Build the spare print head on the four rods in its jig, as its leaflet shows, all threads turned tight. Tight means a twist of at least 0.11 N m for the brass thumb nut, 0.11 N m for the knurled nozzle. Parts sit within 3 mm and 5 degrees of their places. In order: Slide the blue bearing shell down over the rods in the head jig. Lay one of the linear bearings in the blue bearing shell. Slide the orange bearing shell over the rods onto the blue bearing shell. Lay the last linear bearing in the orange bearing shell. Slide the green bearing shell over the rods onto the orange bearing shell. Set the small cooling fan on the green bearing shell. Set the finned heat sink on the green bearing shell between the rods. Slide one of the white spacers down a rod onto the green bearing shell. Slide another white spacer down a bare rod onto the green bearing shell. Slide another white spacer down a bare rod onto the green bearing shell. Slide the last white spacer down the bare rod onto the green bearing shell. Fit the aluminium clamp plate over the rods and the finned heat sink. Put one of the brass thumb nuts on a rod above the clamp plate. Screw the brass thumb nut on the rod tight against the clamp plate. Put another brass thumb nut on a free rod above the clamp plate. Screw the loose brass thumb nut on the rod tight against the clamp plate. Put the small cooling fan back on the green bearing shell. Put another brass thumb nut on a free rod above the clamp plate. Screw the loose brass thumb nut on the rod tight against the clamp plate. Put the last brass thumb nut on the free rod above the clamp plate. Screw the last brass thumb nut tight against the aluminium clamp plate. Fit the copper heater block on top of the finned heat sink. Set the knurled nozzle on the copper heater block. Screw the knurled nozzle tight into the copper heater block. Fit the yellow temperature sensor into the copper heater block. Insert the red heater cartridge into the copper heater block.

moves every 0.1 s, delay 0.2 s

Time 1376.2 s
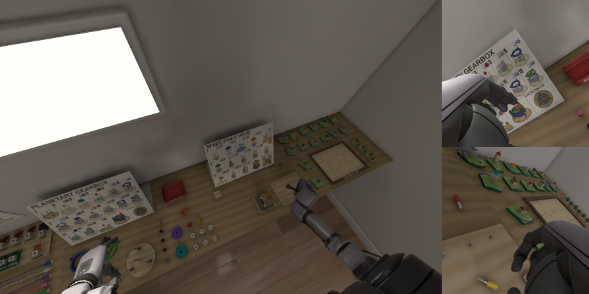C558 R609727321500600500565500576009t515530608i522563610m505543574r489540566l473537560e608640230 L403671242500600500547500412096t515512623i526395624m505394625r484394622l460398603e448647151 E472558

R498521504500509500500
R498519502500506500500
R498513501
R500507500
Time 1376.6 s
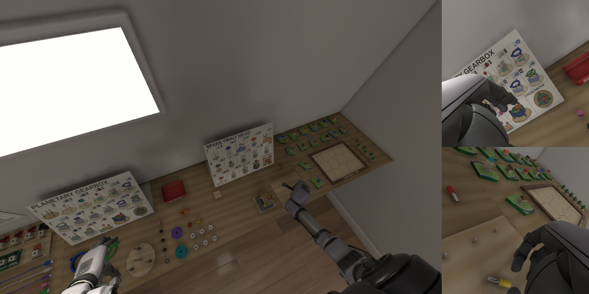C558 R608735323500600500574500567009t515530608i522563610m505543574r489540566l473537560e600645234 L403671242500600500547500412096t515512623i526395624m505394625r484394622l460398603e448647151 E472558

R500502500
hold
hold
hold
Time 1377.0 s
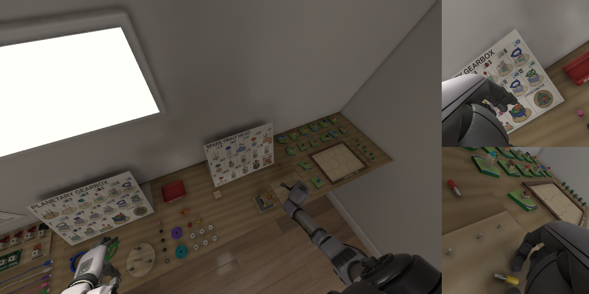C558 R607737323500600500574500567009t515530608i522563610m505543574r489540566l473537560e597646236 L403671242500600500547500412096t515512623i526395624m505394625r484394622l460398603e448647151 E472558

hold
R501500500
R502500501
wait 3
Rt501505500i500496500
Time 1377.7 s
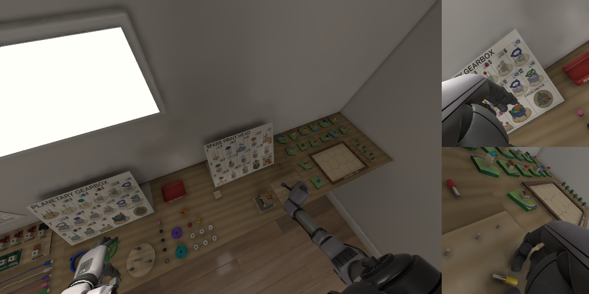C558 R608737323500600500574500567009t515530608i522563610m505543574r489540566l473537560e597646236 L403671242500600500547500412096t515512623i526395624m505394625r484394622l460398603e448647151 E472558

Rt500506500i499495500
Rt500505500i499495500
Ri500495500
Rt500502500i499495500
Rt500502500i499495500
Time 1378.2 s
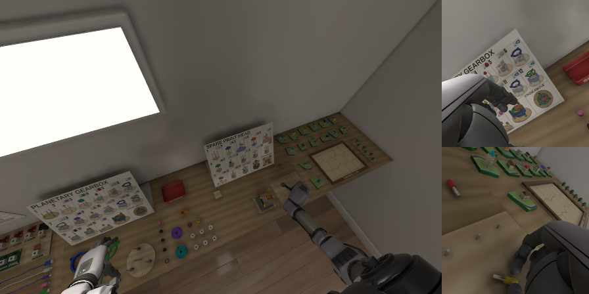C558 R608737323500600500574500567001t515535608i522559610m505543574r489540566l473537560e597646236 L403671242500600500547500412096t515512623i526395624m505394625r484394622l460398603e448647151 E472558

Rt500503500i499494500
Rt500499499i500499499
Rt501502498i500498497m500500499r500500499l500500499
Rt501504497i500496496m500500497r500500497l500500497
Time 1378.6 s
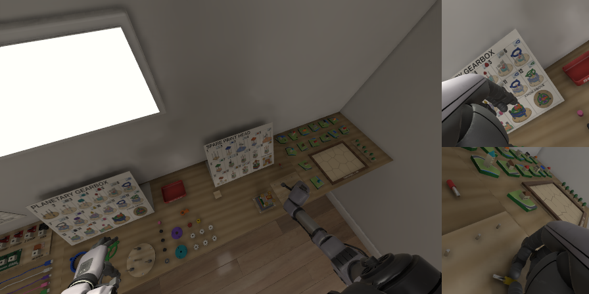C558 R608737323500600500574500567000t515536609i521553611m505543574r489540566l473537560e597646236 L403671242500600500547500412096t515512623i526395624m505394625r484394622l460398603e448647151 E472558

Ri500496498
Rm500500497r500500497l500500497
Rm500500497r500500497
Rm500500497r500500497l500500498
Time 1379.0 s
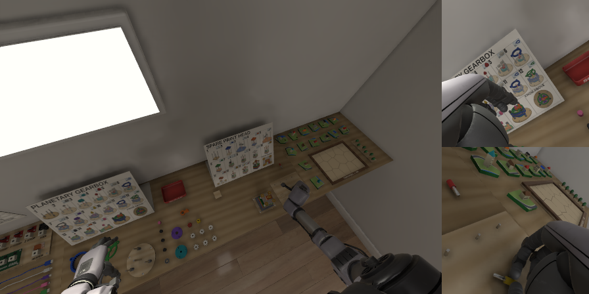C558 R608737323500600500574500567000t515536608i521553609m505543572r489540564l473537557e597646236 L403671242500600500547500412096t515512623i526395624m505394625r484394622l460398603e448647151 E472558

Rm500500497r500500497l500500498
R496492497500502500500
R489477493499505501500t501504499m500500497r500501498l500501498
R478467485498509502500
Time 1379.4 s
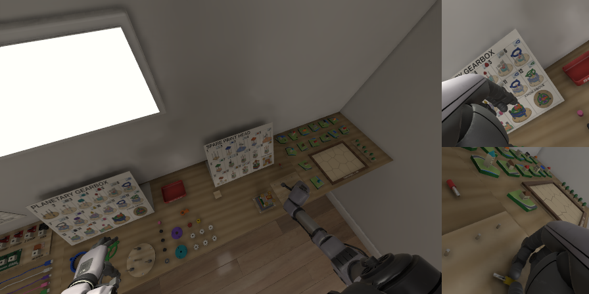C558 R608737323500600500574500567000t515536608i521553610m505543568r489540560l473537555e597646236 L403671242500600500547500412096t515512623i526395624m505394625r484394622l460398603e448647151 E472558

R465463478497514502500
R456465472496518503500m500501499r500501499l500501499
R452467470496520504500
R452469469496520505500
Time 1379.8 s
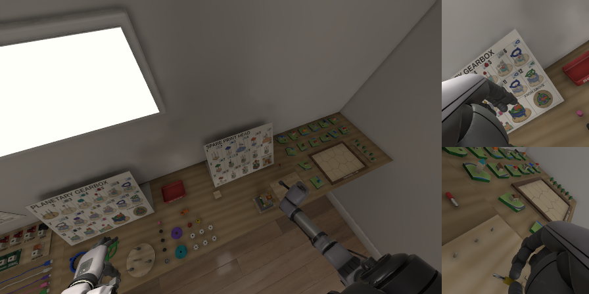C558 R601727318498600499581502559000t515536608i521553610m505543565r488541558l473538553e599645229 L403671242500600500547500412096t515512623i526395624m505394625r484394622l460398603e448647151 E472558

R451473469496520505500
R452479470496520505500
R456487472496519505500
R466498478497514504500
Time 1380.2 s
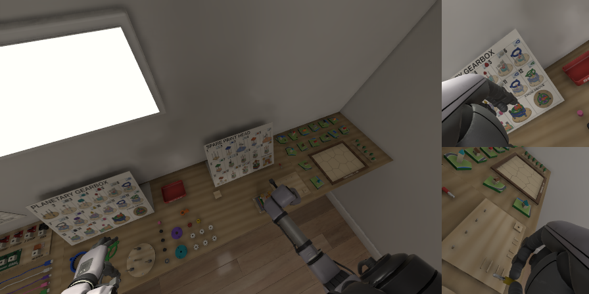C558 R578711303490599495595511530000t515536608i521553610m505544564r488542557l472539552e585650221 L403671242500600500547500412096t515512623i526395624m505394625r484394622l460398603e448647151 E472558

R480510487499508502500
R491512495
R497507498499501501500
R500502500
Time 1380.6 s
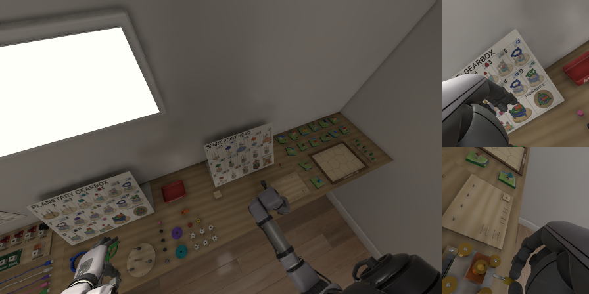C558 R564710294484599495598516510000t515536608i521553610m505544564r488542557l472539552e570652216 L403671242500600500547500412096t515512623i526395624m505394625r484394622l460398603e448647151 E472558

hold
hold
hold
R499501502504499500500
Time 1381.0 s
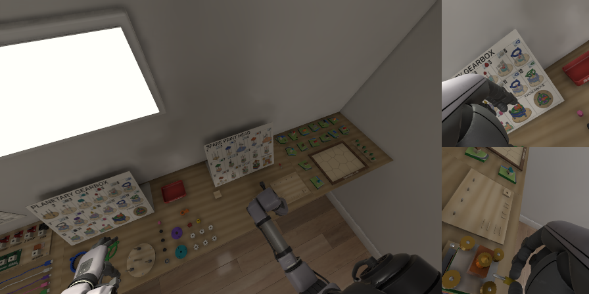C558 R563712294483598494598517509000t515536608i521553610m505544564r488542557l472539552e569652216 L403671242500600500547500412096t515512623i526395624m505394625r484394622l460398603e448647151 E472558

R498502503507498501500
R498502502
R499501502
R499501503
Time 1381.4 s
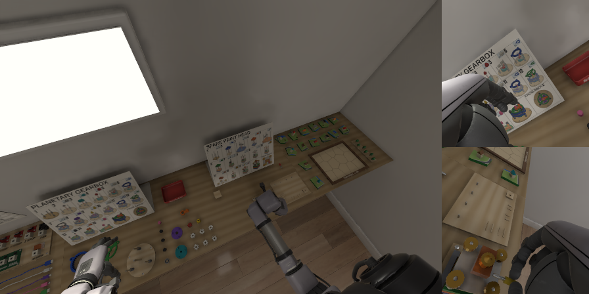C558 R563712295482598499598517511000t515536608i521553610m505544564r488542557l472539552e569651214 L403671242500600500547500412096t515512623i526395624m505394625r484394622l460398603e448647151 E472558

R499501502
R500501502
R500501502
R500501502
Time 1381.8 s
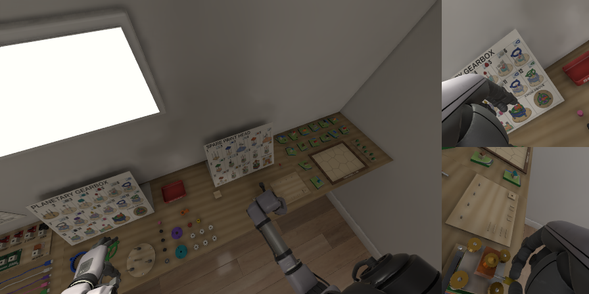C558 R562713296482598500598518511000t515536608i521553610m505544564r488542557l472539552e569651214 L403671242500600500547500412096t515512623i526395624m505394625r484394622l460398603e448647151 E472558

hold
R499500501
R499500501
hold
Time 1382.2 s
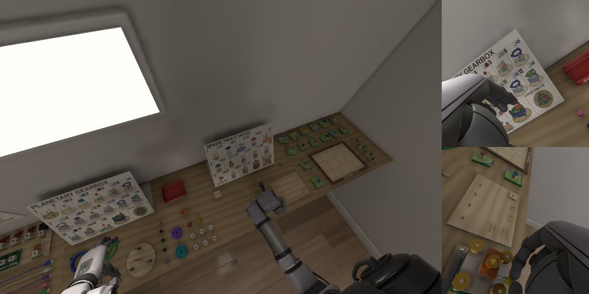C558 R562713296482598500598518511000t515536608i521553610m505544564r488542557l472539552e569652215 L403671242500600500547500412096t515512623i526395624m505394625r484394622l460398603e448647151 E472558

hold
hold
R500500502
R499500504
R499499505
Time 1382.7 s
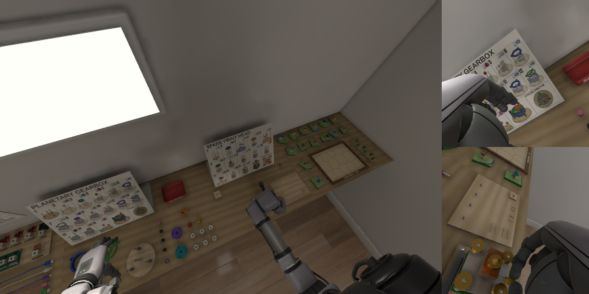C558 R562713297482598500598518511000t515536608i521553610m505544564r488542557l472539552e569652215 L403671242500600500547500412096t515512623i526395624m505394625r484394622l460398603e448647151 E472558

R499500504
R499500504
R498500504
hold
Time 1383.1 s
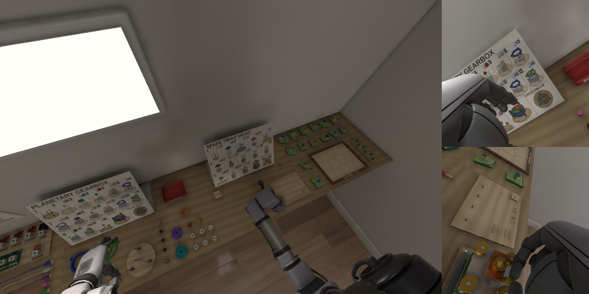C558 R561713298482598500598518511000t515536609i521553610m505544564r488542557l472539552e569652217 L403671242500600500547500412096t515512623i526395624m505394625r484394622l460398603e448647151 E472558

R500500501
hold
hold
hold
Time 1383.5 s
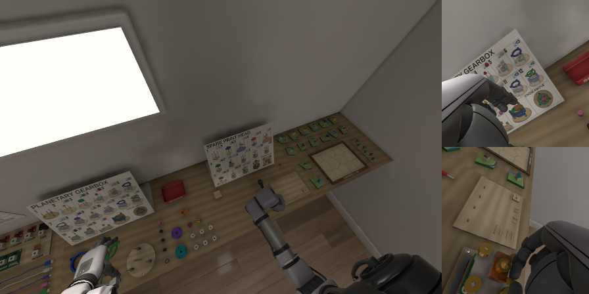C558 R561713299482598500598518511000t515536609i521553610m505544564r488542557l472539552e568652218 L403671242500600500547500412096t515512623i526395624m505394625r484394622l460398603e448647151 E472558

R500500500500498500500
R501500500500496500500
R501500500500495500500
R501500500500494500500
R501500500500494500500
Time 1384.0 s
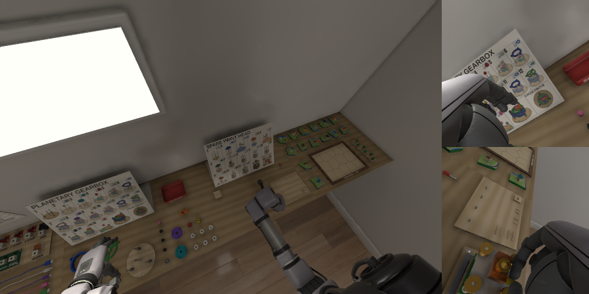C558 R561713299482598499597518514000t515536609i521553610m505544564r488542557l472539552e569652218 L403671242500600500547500412096t515512623i526395624m505394625r484394622l460398603e448647151 E472558

R501500500500495500500
R501500500
hold
R500500500500502500500
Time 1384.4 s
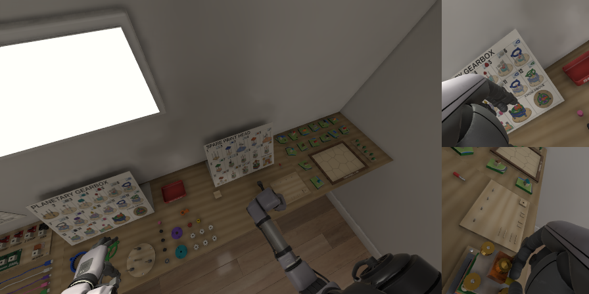C558 R562713299483598498596518522000t515536609i521553610m505544564r488542557l472539552e570652217 L403671242500600500547500412096t515512623i526395624m505394625r484394622l460398603e448647151 E472558

R499500500500503500500
R499500500500504500500
R499500500500505500500
hold
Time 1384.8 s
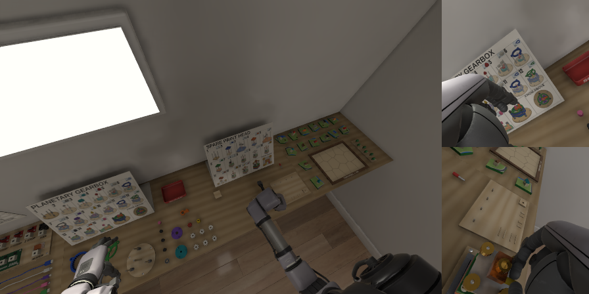C558 R562713299483598498596518521000t515536609i521553610m505544564r488542557l472539552e570652217 L403671242500600500547500412096t515512623i526395624m505394625r484394622l460398603e448647151 E472558

hold
hold
R500500500500497500500
R501500500500495500500
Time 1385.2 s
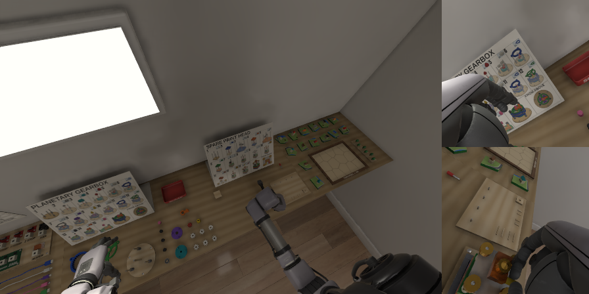C558 R561713299482598499597518516000t515536609i521553610m505544564r488542557l472539552e569652217 L403671242500600500547500412096t515512623i526395624m505394625r484394622l460398603e448647151 E472558

R501500500500495500500
R501500500500495500500
R502500500500494500500
R502500500500494500500
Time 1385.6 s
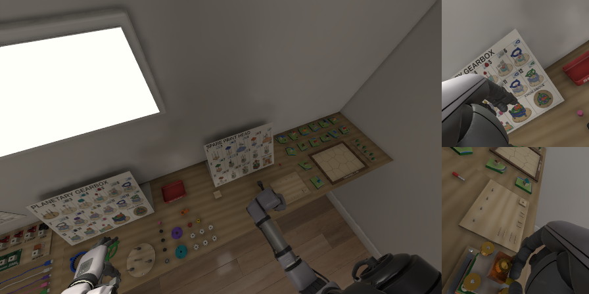C558 R562713299483598498596518522000t515536609i521553610m505544564r488542557l472539552e570652217 L403671242500600500547500412096t515512623i526395624m505394625r484394622l460398603e448647151 E472558

hold
hold
R499500500501502500500
R499500500500504500500
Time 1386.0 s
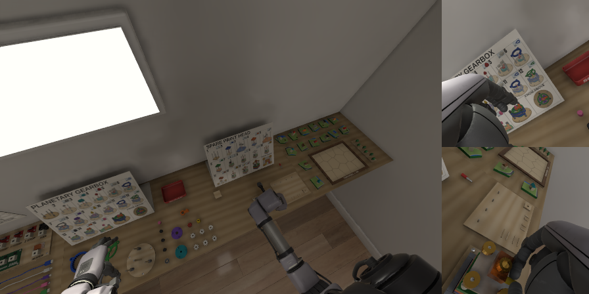C558 R562713299483598496594517529000t515536609i521553610m505544564r488542557l472539552e571651216 L403671242500600500547500412096t515512623i526395624m505394625r484394622l460398603e448647151 E472558

R499500500500506501500
R499500500500506500500
hold
hold
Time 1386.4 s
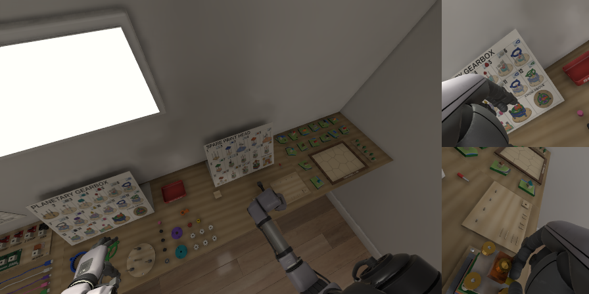C558 R562713299482598498596518524000t515536609i521553610m505544564r488542557l472539552e570652216 L403671242500600500547500412096t515512623i526395624m505394625r484394622l460398603e448647151 E472558

hold
hold
Rt501503499i500498499
Rt500501500i500499500
